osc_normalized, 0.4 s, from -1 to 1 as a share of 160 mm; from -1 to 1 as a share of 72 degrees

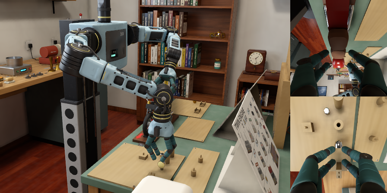R 492 -384 875, 0 0 -100, 100 0 0, 14, tips 19 -15 131, 19 15 131, -19 15 131, -19 -15 131. L 338 45 967, 0 -61 -79, 100 0 0, 46, tips 19 31 131, 19 -31 131, -19 -31 131, -19 31 131. Base. Camera 803 -1242 1370, -38 88 -29, 91 40 2

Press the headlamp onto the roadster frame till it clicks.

[-0.001, -0.004, -0.043, 0.000, 0.000, 0.000, 0.40, 0.000, -0.064, 0.000, 0.000, 0.058, 0.001, 0.000, 0.062, -0.004, 0.000, -0.059, -0.004, 0.000, 0.000, 0.000, 0.000, 0.000, 0.000, 0.17, 0.000, 0.000, 0.000, 0.000, 0.000, 0.000, 0.000, 0.000, 0.000, 0.000, 0.000, 0.000, 0.000, 0.000, 0.000]
